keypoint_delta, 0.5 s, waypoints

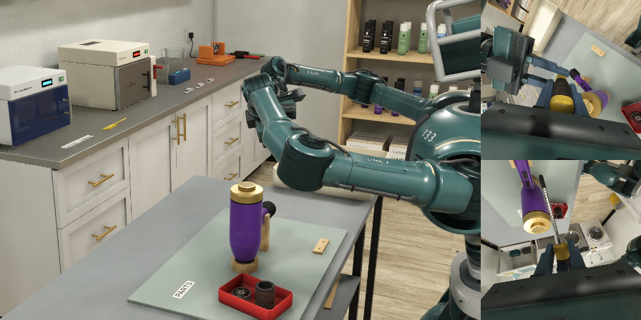R 89 465 1461, -4 74 -68, 98 -11 -17, 27. L 82 441 1434, 18 71 68, 11 68 -73, 29. Base. Camera 1622, 1 33 94, 100 -2 0

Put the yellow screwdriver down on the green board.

R500500500527497495474503505 L500500500503514485498485515 B500500500
